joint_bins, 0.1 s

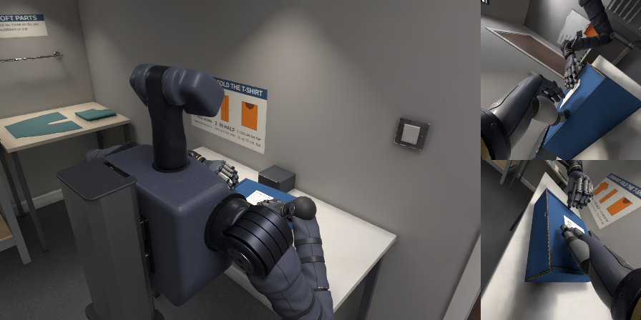R joints 17 21 -29 128 -132 81 156, 408 -26 866, 19 16 -97, 29 94 21, 28, tips 55 104 74, 27 141 99, 3 151 104, -18 145 97, -40 122 86. L joints 13 70 -27 110 -32 49 73, 434 196 925, 35 -62 -70, 11 77 -63, 25, tips 16 -27 124, 21 -67 126, 4 -67 125, -12 -68 122, -27 -69 109. Torso joints 647. Base. Camera -315 -516 1549, 67 59 -44, 67 -75 1

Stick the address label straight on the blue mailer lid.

128 127 127 128 127 128 129 34 128 128 128 128 128 128 128 128 128 128 128 128 128 128 128 128 129 128 128 129 128 128 156 128 128 128 128 128 128 128 128 128 128 128 128 128 128 128 128 128 128 128
